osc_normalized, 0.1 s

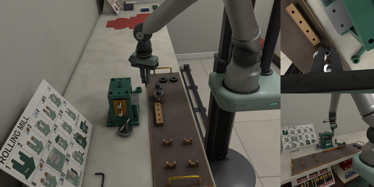R 57 -440 167, 0 0 -100, -46 -89 0, 12. Base. Camera 973 -439 718, -83 -3 -56, 1 100 -7

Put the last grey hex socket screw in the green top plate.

[-0.019, -0.070, 0.083, -0.005, 0.004, 0.264, 1.00, 0.000, 0.000, 0.000]
